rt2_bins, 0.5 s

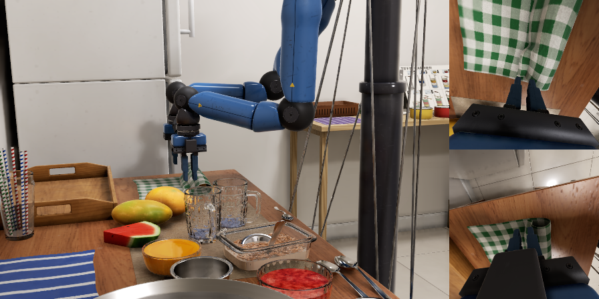R 524 8 822, 0 1 -100, -83 -56 -1, 16. L 397 199 821, 0 0 -100, -83 -56 0, 16. Base. Camera -227 1547 1176, 35 -92 -18, -94 -35 -2

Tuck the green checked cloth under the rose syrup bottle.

0 101 95 155 128 128 128 212 147 87 148 128 128 128 35 128 128 128
